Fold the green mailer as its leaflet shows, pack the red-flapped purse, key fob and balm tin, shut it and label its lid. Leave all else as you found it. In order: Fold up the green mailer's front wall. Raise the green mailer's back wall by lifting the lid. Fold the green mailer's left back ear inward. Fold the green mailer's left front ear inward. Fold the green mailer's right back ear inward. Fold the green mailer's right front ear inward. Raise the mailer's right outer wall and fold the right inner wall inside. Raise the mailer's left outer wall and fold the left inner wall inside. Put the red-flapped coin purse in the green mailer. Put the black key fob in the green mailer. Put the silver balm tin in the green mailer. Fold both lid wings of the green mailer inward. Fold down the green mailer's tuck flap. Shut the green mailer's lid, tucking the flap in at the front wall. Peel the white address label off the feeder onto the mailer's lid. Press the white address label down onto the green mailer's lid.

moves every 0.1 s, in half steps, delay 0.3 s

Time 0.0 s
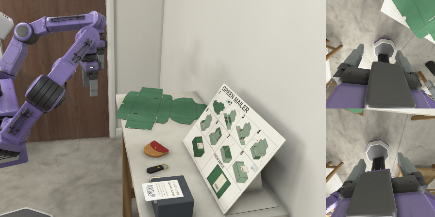C528 R434640540500600500546500411094e418607461 L427640620500600500546500411094e345603615

hold
R500496500 L500496500
R500486500e500486500 L500486500e500486500
R500472500e500472500 L500472500e500472500
R500456500e500456500 L500458500e500456500
R497444499e498448501 L499444498e501450497
R498436501e497444503 L499436498e502446495
R500440500e496444501 L500438500e501446497
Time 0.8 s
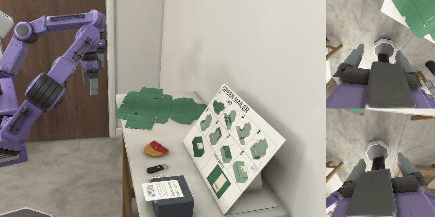C528 R434637540500600500546500411094e418603461 L427637620500600500546500411094e345599615

R500442500e498446501 L500442500e501446497
R500446500e500448500 L500446500e500448500
R500448500e500448500 L500448500e500448500
R500450500e500448500 L500450500e500448500
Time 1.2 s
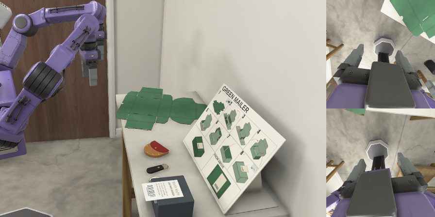C528 R434626540500600500546500411094e417593461 L427626620500600500546500411094e345590614

R500450500e500448500 L500450500e498448501
R500448500e500448500 L500448500e498448501
R500448500e500448500 L500448500e498448501
R500448500e500448500 L498448501e498448501
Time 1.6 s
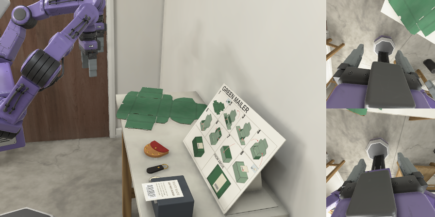C528 R434617540500600500546500411094e417584461 L427617620500600500546500411094e345581614

R500450500e502450499 L500450500e498448501
R500454500e503450497 L500454500e499448503
R500464500e505456496 L500464500e498452505
R500478500e503470497 L500478500e498468505
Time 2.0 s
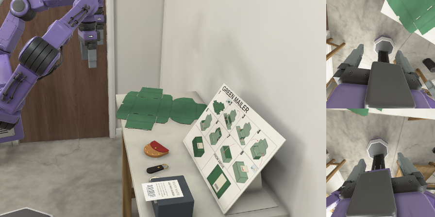C528 R434608540500600500546500411094e417575461 L427608620500600500546500411094e345572614

hold
hold
hold
B500500501
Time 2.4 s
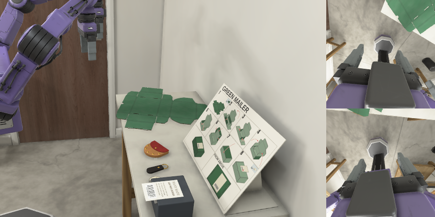C528 R434602540500600500546500411094e418569461 L427602620500600500546500411094e345565615

B500500510
B500500525
L497500503 B499500542
L496500506 B499500556
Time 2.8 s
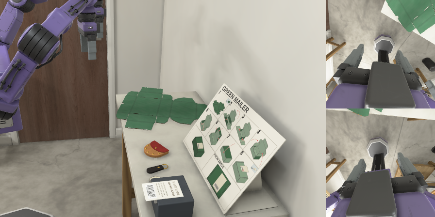C528 R434602541500600500547500412094e418569461 L426602621500600500547500412094e344565615

R496498506 B499500566
B499500571
L498500501 B499500570
B499500566
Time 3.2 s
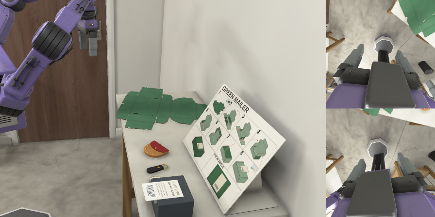C528 R430602556500600500560500420094e426569475 L409602634500600500559500420094e329565616

L499498498 B499500558
B499500546
L501498497 B499500530
B500500513
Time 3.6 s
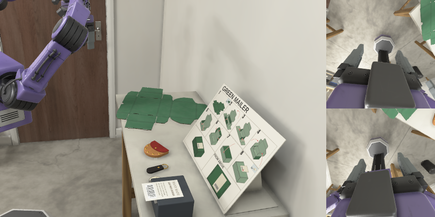C528 R420602575500600500574500433094e433569495 L385602648500600500574500433094e310565614

R504500494 L507500495 B507500502
B519500499
B533500499
B546500500
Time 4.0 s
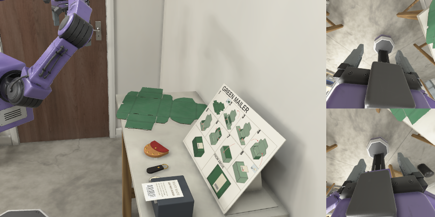C528 R417601580500600500578500437094e434569501 L378602650500600500578500437094e306565614

B555500500
B561500500
B562500500
B559500500
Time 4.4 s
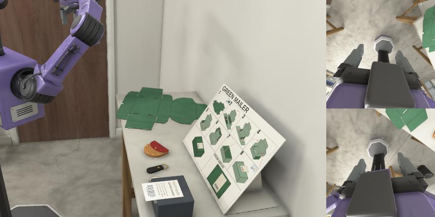C528 R429602594500600500578500437094e446569515 L390602664500600500578500437094e317565627

B553500500
B543500500
B531500500
B516500500
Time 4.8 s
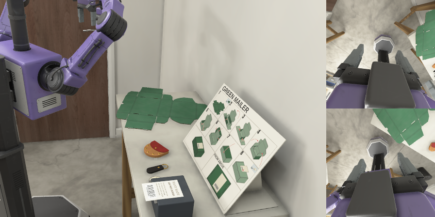C528 R445602614500600500578500437094e461569534 L406602684500600500578500437094e333565647

R493496492 B504500497
B498500488
B497500476
B496500463
